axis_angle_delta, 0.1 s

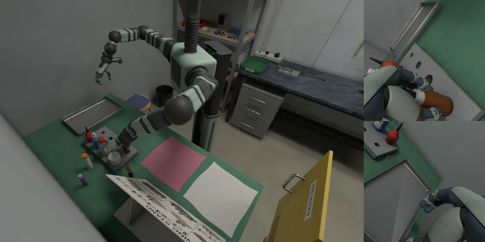R 500 -301 188, 0 0 -100, 87 49 0, 54, tips 13 6 104, 20 73 105, 6 73 105, -9 33 56. L 464 178 69, 0 1 -100, -50 87 1, 23, tips 13 -22 104, 20 -57 105, 5 -57 105, -8 -36 47. Base. Camera 435 806 801, -30 -67 -68, -93 37 4

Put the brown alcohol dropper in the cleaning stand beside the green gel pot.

right position: 0.0 0.0 0.0; gripper: 5.5; thumb: 0.0 -0.1 0.0; index: 0.0 0.0 0.0; middle: 0.0 0.1 0.0; ring: 0.0 0.0 0.0
left position: 0.0 0.0 -0.6; gripper: 0.8; thumb: 0.3 -2.5 -0.9; index: -0.2 1.3 -0.4; middle: 0.0 1.2 -0.5; ring: 0.0 0.1 0.1
base: 0.0 0.0 0.0
